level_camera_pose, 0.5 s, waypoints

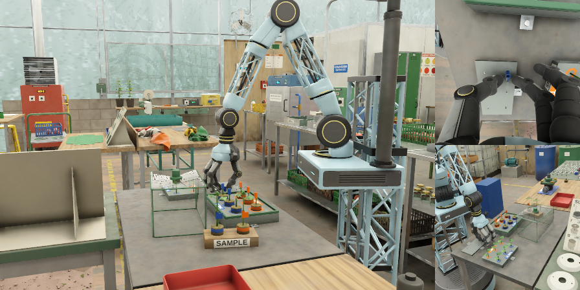R 27 417 1507, -4 100 -2, -95 -4 -30, 16, tips 0 -21 176, 30 61 178, 0 19 178, -30 61 178. Base. Camera 451, 0 16 99, 100 1 0
R507604627496600498405496470016t500500500i500500500m500500500r500500500 B500500500

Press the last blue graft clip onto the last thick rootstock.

R507604627496600498405495470000t500510499m500487498
